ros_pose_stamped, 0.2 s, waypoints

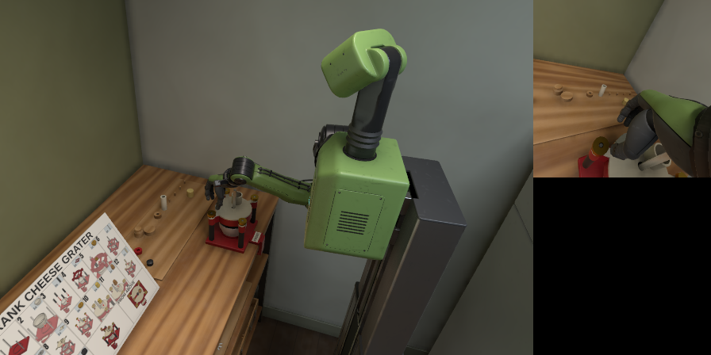R 436 -330 1024, 12 4 -99, 65 -76 5, 41, tips 15 19 125, 24 75 126, 6 75 126, -10 40 66. Base. Camera 173 700 1849, 7 -83 -56, -99 -14 9
pose: {position: {x: 0.4363, y: -0.3296, z: 1.0238}, orientation: {x: 0.936, y: 0.347, z: 0.065, w: 0.003}}
gripper: {position: 0.0410}
thumb: {thumb_x: 0.0145, thumb_y: 0.0189, thumb_z: 0.1247}
index: {index_x: 0.0237, index_y: 0.0747, index_z: 0.1255}
middle: {middle_x: 0.0060, middle_y: 0.0752, middle_z: 0.1257}
ring: {ring_x: -0.0102, ring_y: 0.0398, ring_z: 0.0657}
base: {forward: 0.0000, left: 0.0000, turn_left: 0.000}

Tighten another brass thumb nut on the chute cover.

pose: {position: {x: 0.4329, y: -0.3686, z: 1.0245}, orientation: {x: 0.938, y: 0.346, z: -0.004, w: 0.032}}
gripper: {position: 0.0409}
thumb: {thumb_x: 0.0147, thumb_y: 0.0190, thumb_z: 0.1247}
index: {index_x: 0.0236, index_y: 0.0745, index_z: 0.1255}
middle: {middle_x: 0.0060, middle_y: 0.0752, middle_z: 0.1256}
ring: {ring_x: -0.0102, ring_y: 0.0398, ring_z: 0.0658}
